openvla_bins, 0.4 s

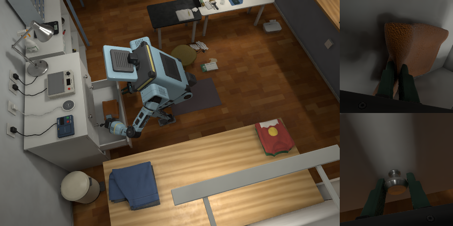R -488 -219 2376, -88 38 29, -23 -87 44, 34. L -577 47 2247, -15 -24 96, -18 -95 -27, 9. Base. Camera 2414, -1 -44 -90

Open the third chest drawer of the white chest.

128 128 128 128 128 128 1 129 134 131 133 127 129 12 128 128 128
